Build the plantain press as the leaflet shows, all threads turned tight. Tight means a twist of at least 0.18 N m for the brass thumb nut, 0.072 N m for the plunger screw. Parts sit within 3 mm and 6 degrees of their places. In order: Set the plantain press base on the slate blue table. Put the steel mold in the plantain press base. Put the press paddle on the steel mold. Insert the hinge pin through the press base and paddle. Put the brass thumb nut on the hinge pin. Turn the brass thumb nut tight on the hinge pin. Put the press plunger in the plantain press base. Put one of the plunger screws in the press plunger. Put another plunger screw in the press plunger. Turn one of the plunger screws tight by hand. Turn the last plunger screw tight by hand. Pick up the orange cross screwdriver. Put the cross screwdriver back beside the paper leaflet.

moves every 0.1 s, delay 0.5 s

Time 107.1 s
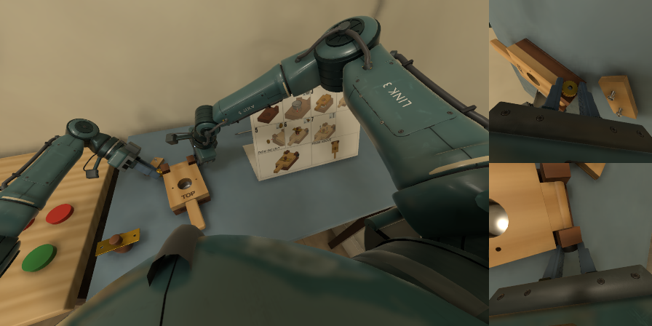C548 R460606350468593519455468583025e543521328 L432607334564576499459536584027e390572261 E482548

R500502499483500491500 L499501503539501521500
R500502498485500492500 L500500502533501518500
R500502498488500494500 L501500501527501515510
R500502499497500498500 L501501501507501504508
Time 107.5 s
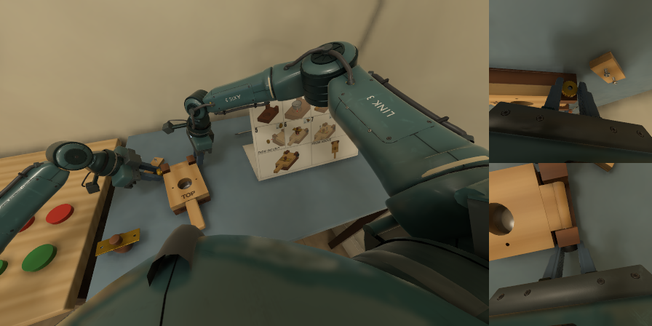C548 R460606350479598495453494588025e539527328 L431607335542579544457475586027e382575244 E482548

R500502500507500503500 L500503500483501492500
R500501501514500507500 L497502500468500484500
R500501502517500509500 L499503499461499481500e496484539
R500501501517500508500 L501501498461500480500
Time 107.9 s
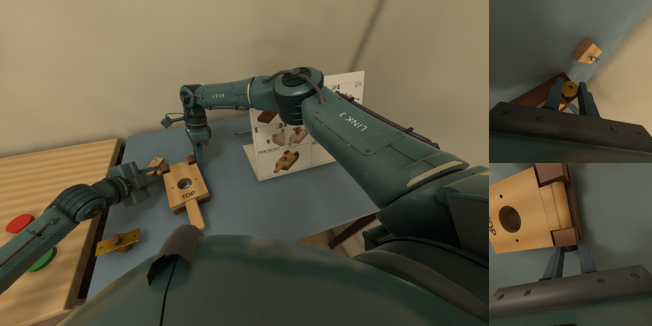C548 R460606350491595472454521586025e528535326 L431606336523552582470424557027e381581227 E482548

R500501501515500507500 L503499497465501482500
R500501501512500507500 L502500497470500484500
R500501501512499506500 L502500498472500485500
R500501501512500506500e507484499 L501500498470500485500
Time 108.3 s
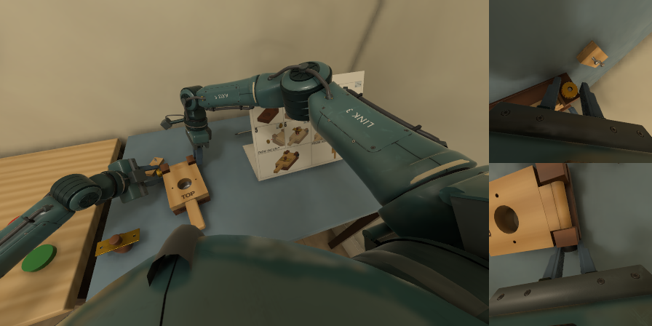C548 R460606350486597483453509588025e531533327 L430607336531567567463444574035e380577231 E482548

R500501501514500507500 L501500498467500483500
R500501502515500508500e505485498 L501500498464499482500
R500501501515500507500e506492499 L501500498466499483500
R500501501513500506500e507501501 L500499498470500485500
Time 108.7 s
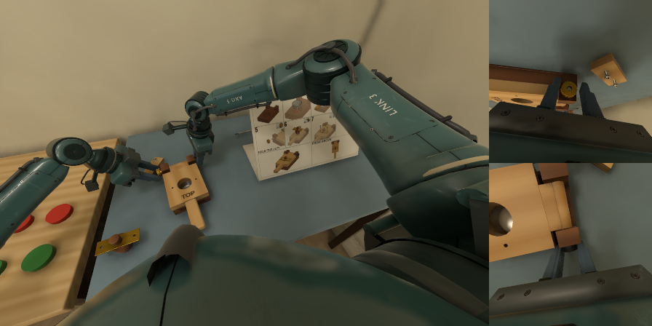C548 R460606350474596506454482587025e541525328 L431607335552582525456501590035e384573250 E482548

L500500498482500491486
R500501500498500499500 L499501500502500502500
R501501500491500495500 L498503501520500511500
R501501500487500493500 L498502501530500516500
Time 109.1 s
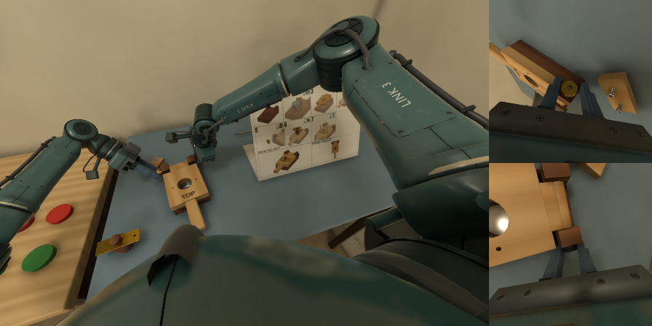C548 R460606350465590524457462581025e543519327 L432606334569571490462548579035e391571263 E482548

R501501500485500491500 L497503502535499519500
R500502500483500490500 L497503503540500521500
R500502500481500490500 L496503503544500523500
R501502499480501490500 L496502504546500524500
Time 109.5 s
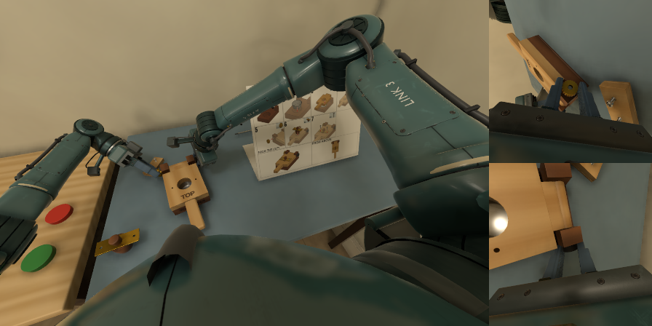C548 R460606350463589526457458580025e545519328 L432606334572568484464556575027e395570268 E482548

R501501499480501489500 L497501503545501523500
R501501499482500490500 L498500502542501522500
R500501499483500491500 L499500501539501520500
R500501499486500492500 L500500500533501518500
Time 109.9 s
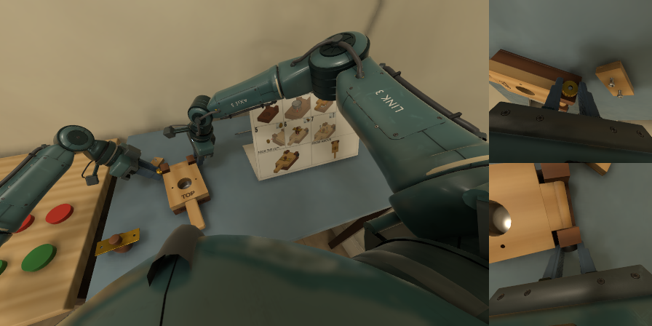C548 R460606350475597503453485587025e541526328 L432607335550582528455496589027e383574249 E482548

R500501499491500495500 L501500500520502512510
R500501500502500500500 L501501499497501499508
R500501501511500505500 L500502499476500488500
R500501501516500508500 L498501499464500482500e492478536
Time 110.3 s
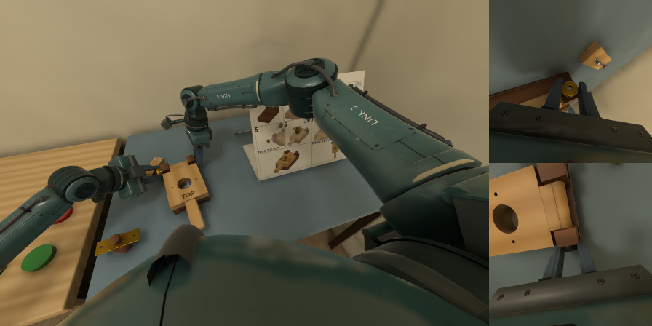C548 R460606350487597480453512587025e533532327 L431607336529564571464439570027e380577233 E482548

R500501501516500509500 L499502498460500480500
R499501501515500508500 L502500497463501481500
R499501501513500507500 L503500497468501483500
R499501501512500507500 L502500497471500485500
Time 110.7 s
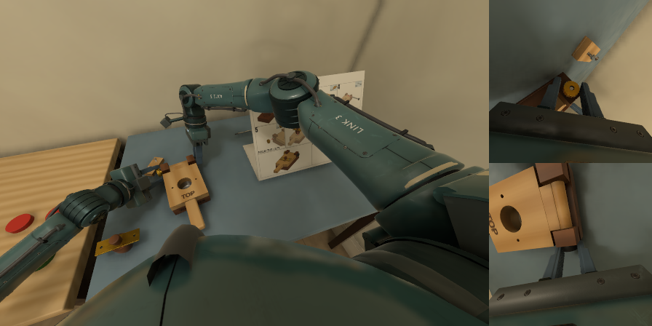C548 R460606350491596474453519586025e526537325 L431607336525555580469426560035e382581225 E482548

R500501501512500507500 L502500498472499485500
R500501502514500507500e508481498 L502500498469499484500
R500501502515500507500 L501501498465500482500
R500501501515500507500e506490499 L500499498464500482500
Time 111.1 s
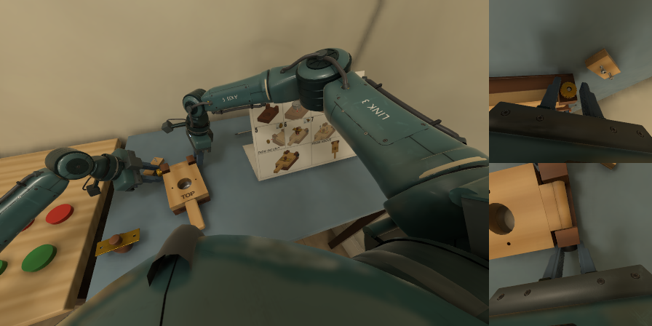C548 R460606350478598499453490588025e539528328 L431607336545581538457482588035e381574244 E482548

R500501501513500507500 L501499498467500484500
R500501501511500506500 L500499498472500486500
R500501500508500504500 L500500498481500491500
R500501500
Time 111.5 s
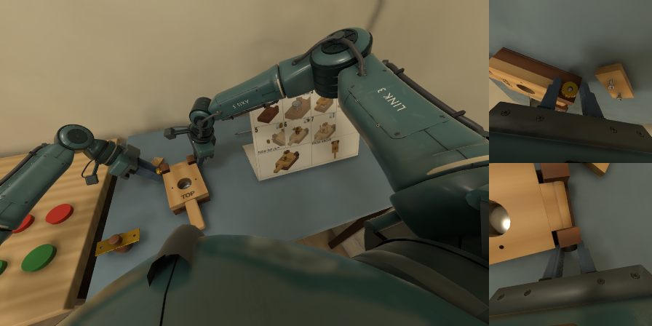C548 R460606350469594516455471584025e543522328 L432607335561579507457526587035e386572255 E482548

hold
hold
L499501500500499500500
L499501500501499500486
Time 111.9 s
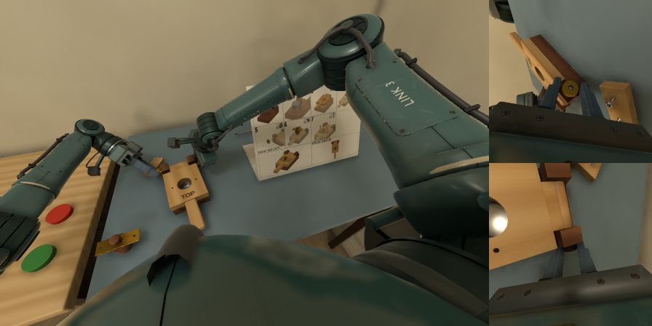C548 R460606350460586533459451577025e545519328 L432606334577558474469569565035e398568272 E482548

R500501500496500497500 L499501501509500504500
R500501500491500495500 L498501503519500509500
R500501500488500493500 L498501503528500514500
R500502500486500492500 L498502503533500517500
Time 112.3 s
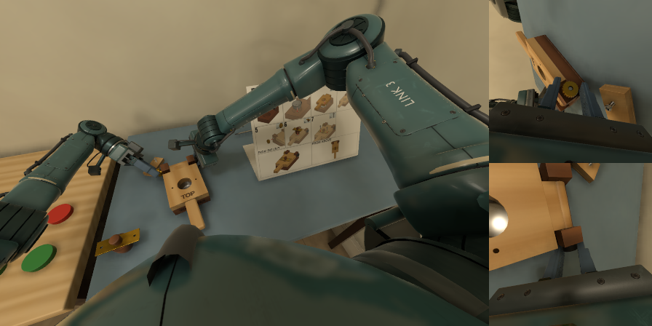C548 R460606350460585534459450576025e545519328 L432606334577557472470572563035e401567275 E482548

R501502500483500491500 L498502503538500520500
R501502500481500490500 L497502504543500522500
R501502499480500490500 L497501504545500523500
R501502499480500489500 L498501504545501523500
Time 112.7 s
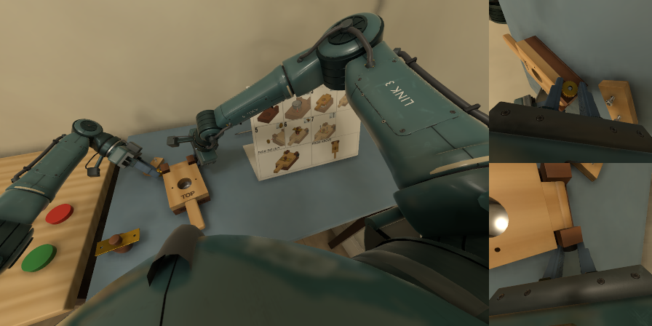C548 R460606350463589527457458580025e544518328 L432607334572567484464556574027e396569270 E482548

R501502499480500490500 L498500503543501523500
R500502499482500491500 L499500502540501521500
R500501498484500492500 L500499502535501518500
R500501498487500493500 L501499501528501514510
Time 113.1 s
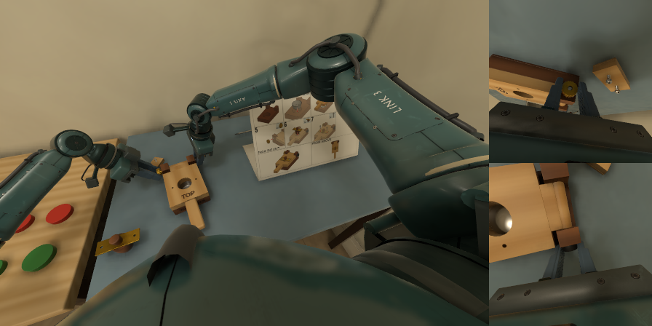C548 R460606350475597504454485587025e541524328 L431607336550581530455495589027e384574251 E482548

R500501499496500498500 L501500501509501505508
R500501500506500503500 L500502500486501494500
R500501501514500507500 L498502500469500485500
R499501501516500508500 L499503498462499481500e495482537
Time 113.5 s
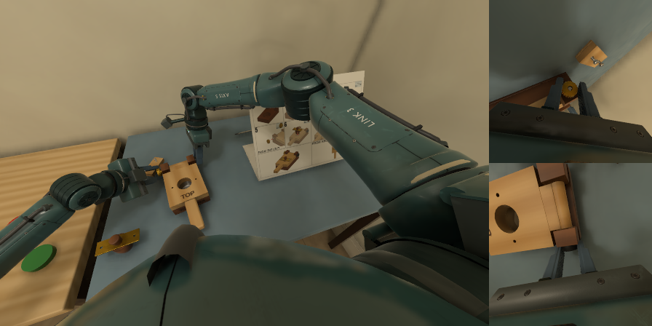C548 R460606350488597477453515587025e531533327 L430607337527560576466432565027e380578231 E482548

R499501501516500508500 L500502497462500481500
R499501501514500507500 L502501497466501482500
R500501501512499507500 L502500498470500484500
R500501501512499506500 L502500498471500485500
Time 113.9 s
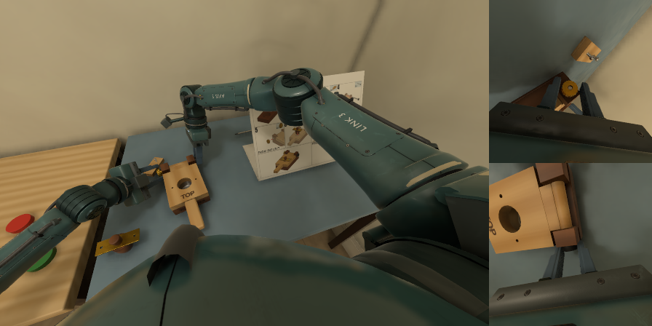C548 R460606350487597480453512588025e531533327 L431607337529562573465436569035e379577231 E482548

R499501501513500506500e508484499 L502500498470500485500
R499501501514500507500 L501500498468500484500
R500501501515500508500 L501500498465500482500
R500501501514500507500e506491499 L501500498466500483500
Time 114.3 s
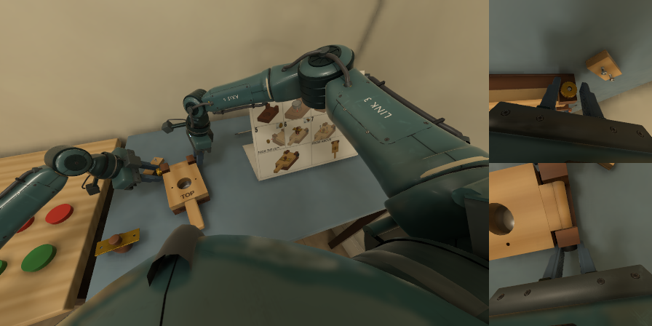C548 R460606350478598499453491588025e538528328 L431607336545580540456481588035e381574242 E482548

R500501501512500506500e507500501 L500499498470500485500
R500501500510500505500 L500499498475500488500
R500501500506500503500e505506502 L500500499484500493500
hold
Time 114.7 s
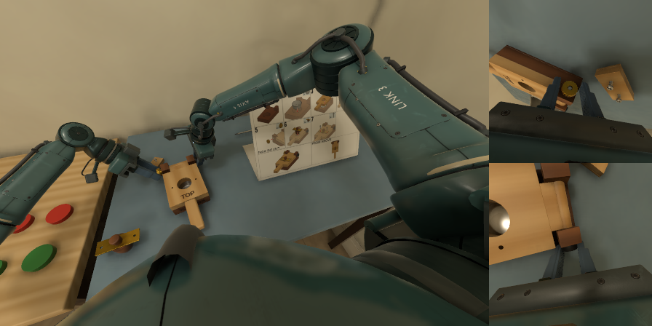C548 R460606350468593518455469584025e542521328 L432607335563577503458531585035e387572257 E482548

R500501500500500500500
hold
hold
R500501500495500497500 L499501501511500505482
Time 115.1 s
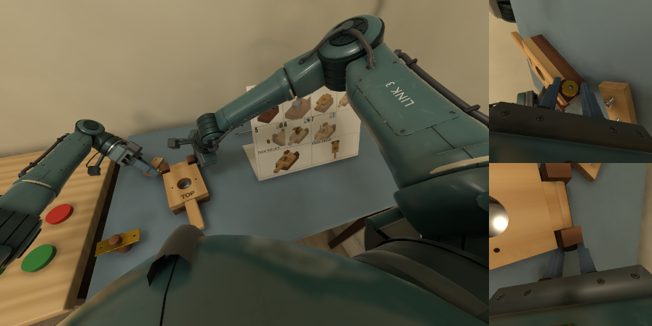C548 R460606350460585533459451577025e545519328 L432606334577558474470570565035e399567273 E482548

R500501500491500495500 L498502501522500510500
R500501500488500493500 L497502501529500514500
R501502500486500492500 L497503502532500517500
R501502500483500491500 L497503503537499519500
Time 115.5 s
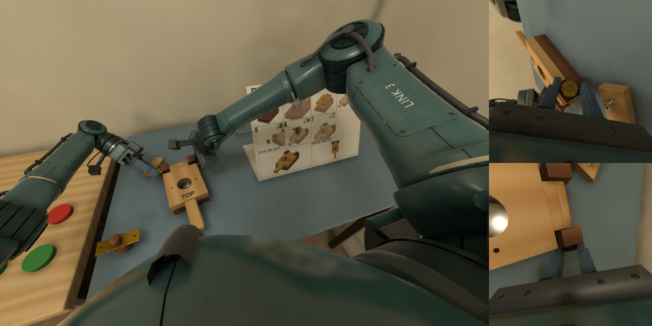C548 R460606350460585534459450576025e546520328 L432606334577557473470571563035e401566276 E482548

R501502499481500490500 L497503503541499521500
R501502499481500490500 L497503503543500523500
R501502499481500490500 L497502503544500523500
R501501499481500490500 L497502503543500522500
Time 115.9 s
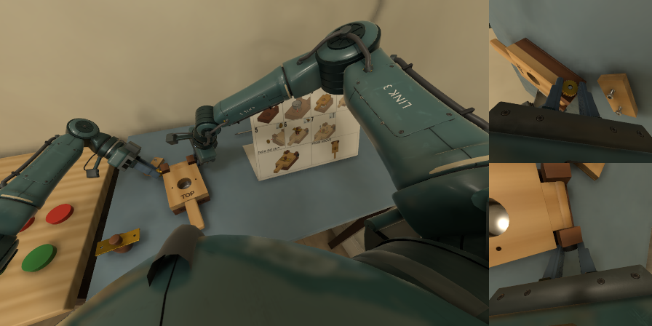C548 R460606350466591522456464582025e545521328 L432606335568573494461543582026e393570265 E482548

R501501499481500490500 L498501503540501521500
R501500499484500491500 L499501502534501518500
R501500499487500493500 L500501501529501516500
R500500498491500495500 L501501500519501511500
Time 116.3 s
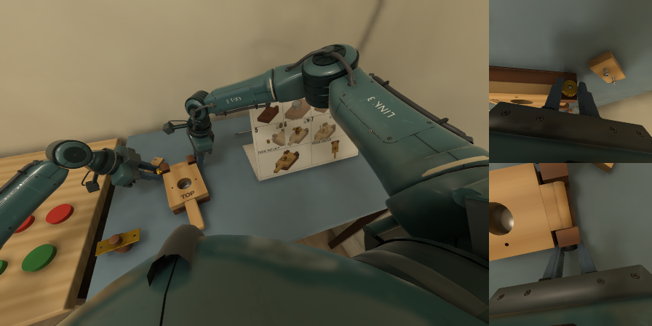C548 R460606350478597497453492588025e540528329 L431607336544579543457476587026e382574245 E482548

hold
R500500499 L501502500
hold
L501502500499501500510
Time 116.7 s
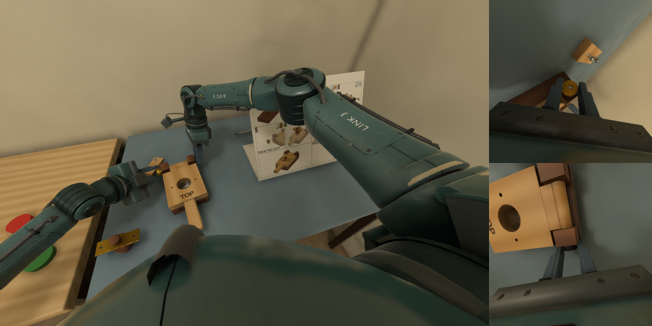C548 R460606350490596472454520586025e529536326 L430606337525552582470424557026e381579227 E482548

R500500500504500502500 L500503500490501496509
R499501500510500505500 L499503500476502490500
R499501501515500507500 L498502500466502485500
R499500502518499509500 L499502498460501482500e496481540
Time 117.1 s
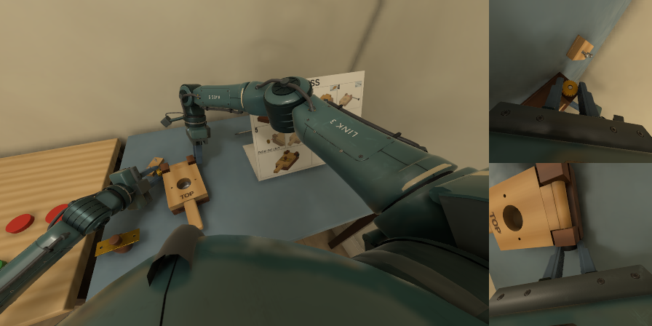C548 R460606350493594467455526585025e523538324 L430606337522543587475416548026e383584222 E482548

R499500502517499509500 L502501497460501481500
R500500501515500508500e520479503 L503500497465501483500
R500499501513500507500 L502500498470500486500
R500499501512499506500 L502500497471499486500
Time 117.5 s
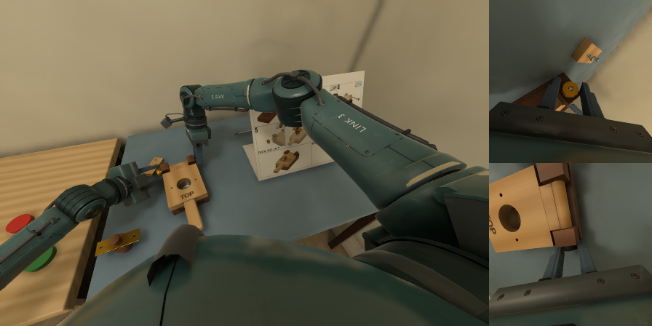C548 R460606350489596476454517587025e527536325 L430607337528559576469431565035e380579227 E482548

R500499501513499506500 L502499497470499486500
R500500501514500507500 L501500498468500485500
R500500501515500507500e507485498 L501500498466500484500
R500500501514499507500e508494500 L501500498467500485500
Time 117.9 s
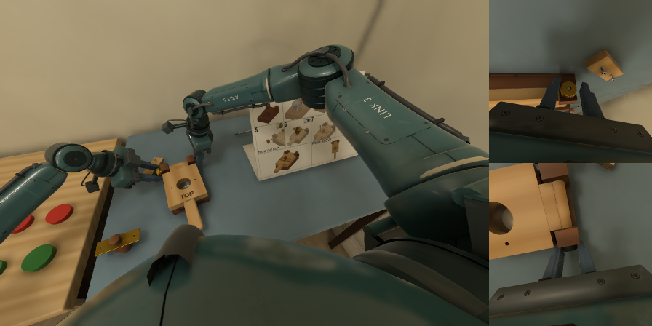C548 R460606350478598499454491588025e538528328 L431607336546581536460483590035e380572243 E482548

R500500501512499506500 L500499498471499487500
R500500500510499505500 L500499498476499489482
R500500500504500501500 L499501499491500497500
R501500499495500497500 L499502501511500506500
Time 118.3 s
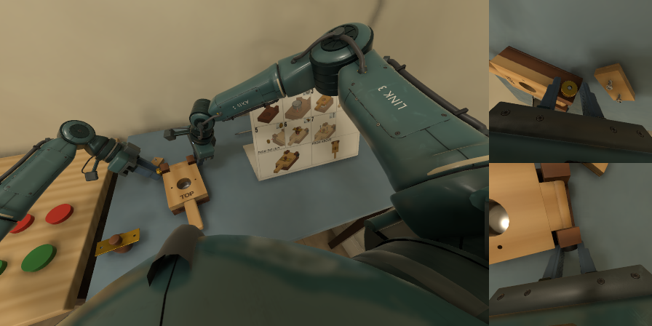C548 R460606350469593518456469584025e542521328 L432607335563577500461532586035e387570258 E482548

R501500500489500494500 L498502501525500512500
R500500500486500493500 L498503501531500515500
R500501499484500492500 L497503502536500517500e468508454
R501500499482500491500 L497503503540500519500
